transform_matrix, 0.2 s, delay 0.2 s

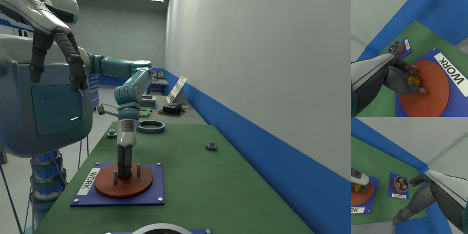R 519 -267 1189, 0 0 -100, 100 0 0, 96, tips 15 -12 123, 24 105 124, 6 106 125. L 541 -102 934, 0 -1 -100, -65 76 -1, 31, tips 16 -23 124, 24 -69 126, 7 -69 126. Base. Camera 857 -493 1231, -37 89 -27, 91 41 7
right matrix: -0.001 1.000 0.000 0.519 1.000 0.001 -0.001 -0.267 -0.001 0.000 -1.000 1.189; gripper: 0.096; thumb: 0.015 -0.012 0.123; index: 0.024 0.105 0.124; middle: 0.006 0.106 0.125
left matrix: -0.756 -0.654 0.000 0.541 -0.654 0.756 -0.014 -0.102 0.010 -0.011 -1.000 0.934; gripper: 0.031; thumb: 0.016 -0.023 0.124; index: 0.024 -0.069 0.126; middle: 0.007 -0.069 0.126
base: 0.000 0.000 0.000

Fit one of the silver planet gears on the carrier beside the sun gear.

right matrix: -0.058 0.998 0.000 0.507 0.998 0.058 0.000 -0.248 0.000 0.000 -1.000 1.180; gripper: 0.077; thumb: 0.015 0.001 0.124; index: 0.024 0.089 0.126; middle: 0.006 0.093 0.125
left matrix: -0.753 -0.658 0.000 0.542 -0.658 0.753 -0.014 -0.099 0.010 -0.011 -1.000 0.958; gripper: 0.034; thumb: 0.015 -0.021 0.124; index: 0.024 -0.073 0.126; middle: 0.007 -0.073 0.126
